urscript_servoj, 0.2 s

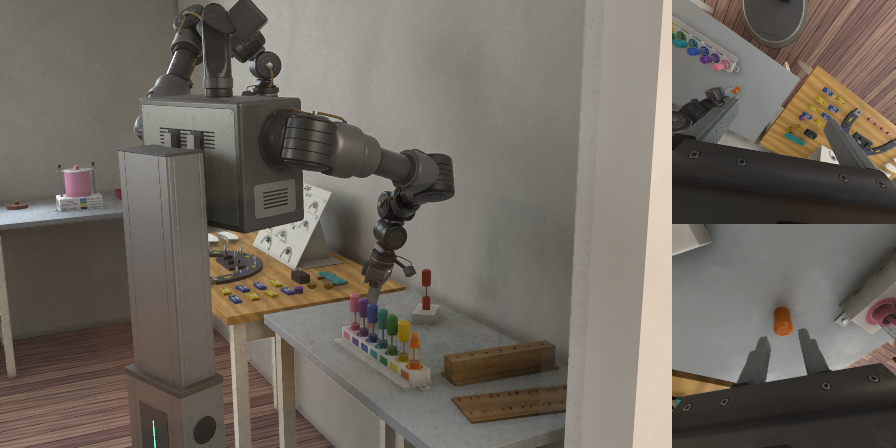R joints 74 11 -110 76 -55 1 40, 498 -51 64, -11 24 -97, -91 -42 0, 37. L joints 136 28 -93 138 -69 41 -154, 331 160 501, 0 0 -100, 0 100 0, 110. Torso joints 924. Base. Camera -1040 -1374 734, 71 67 -21, 68 -73 -2
servoj([1.2905, 0.1916, -1.9121, 1.3319, -0.9521, 0.0251, 0.7060]) # right
rq_move(168) # right
servoj([2.3810, 0.4889, -1.6301, 2.4020, -1.2056, 0.7100, -2.6843]) # left
rq_move(0) # left
set_torso([0.924])
set_base([0.000, 0.000, 0.0000])

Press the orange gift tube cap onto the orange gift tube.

servoj([1.2465, 0.1758, -1.9302, 1.2670, -0.9184, 0.0243, 0.6620]) # right
servoj([2.3808, 0.4877, -1.6302, 2.4008, -1.2058, 0.7100, -2.6844]) # left
set_base([0.000, 0.000, -0.0002])
